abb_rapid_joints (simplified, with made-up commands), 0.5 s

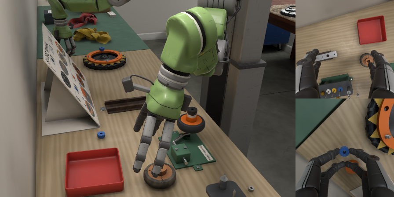R joints 34 27 17 41 148 103 -29, 514 -488 871, 0 0 -100, -80 61 0, 20, tips 19 -18 147, 18 17 147, -18 7 143, -18 -6 143. L joints 55 12 12 101 137 148 148, 399 527 1030, 32 -1 -95, -26 -96 -8, 126, tips 18 74 147, 18 -74 147, -18 -74 147, -18 74 147. Torso joints 845. Base. Camera 556 1039 1438, -26 -84 -48, -96 29 1
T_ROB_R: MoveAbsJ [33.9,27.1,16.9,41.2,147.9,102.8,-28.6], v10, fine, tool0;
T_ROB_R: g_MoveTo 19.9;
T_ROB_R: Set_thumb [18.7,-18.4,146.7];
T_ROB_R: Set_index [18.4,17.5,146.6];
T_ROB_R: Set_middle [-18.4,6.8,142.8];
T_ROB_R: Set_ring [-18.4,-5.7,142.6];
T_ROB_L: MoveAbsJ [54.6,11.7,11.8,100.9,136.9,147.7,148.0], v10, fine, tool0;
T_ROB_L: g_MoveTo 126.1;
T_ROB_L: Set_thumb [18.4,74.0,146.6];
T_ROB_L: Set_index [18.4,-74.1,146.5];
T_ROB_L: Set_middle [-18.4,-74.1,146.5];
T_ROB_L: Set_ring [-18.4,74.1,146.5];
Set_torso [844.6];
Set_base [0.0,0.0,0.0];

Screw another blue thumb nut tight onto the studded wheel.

T_ROB_R: MoveAbsJ [34.7,18.9,25.6,46.0,144.3,110.2,-52.8], v80, fine, tool0;
T_ROB_R: g_MoveTo 4.9;
T_ROB_R: Set_thumb [18.4,-8.3,142.7];
T_ROB_R: Set_index [18.4,3.5,141.6];
T_ROB_R: Set_middle [-18.4,4.8,141.8];
T_ROB_R: Set_ring [-18.4,-3.7,141.6];
T_ROB_L: MoveAbsJ [54.6,11.7,11.8,100.9,136.9,147.7,147.9], v10, fine, tool0;
